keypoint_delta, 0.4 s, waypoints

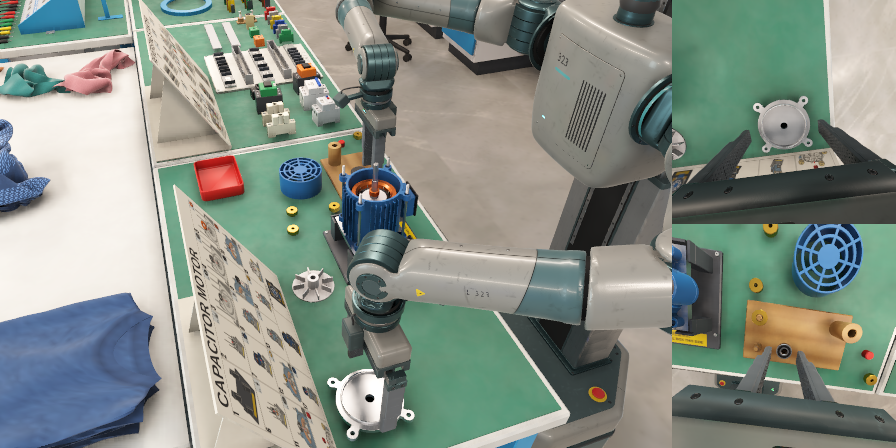R 87 751 1064, 0 100 0, -32 0 95, 46. L 57 742 476, -1 100 0, 32 0 -95, 123. Base. Camera 1621, 0 66 75, 100 0 0

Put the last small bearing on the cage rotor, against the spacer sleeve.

R502526500 L500500500 B500500500
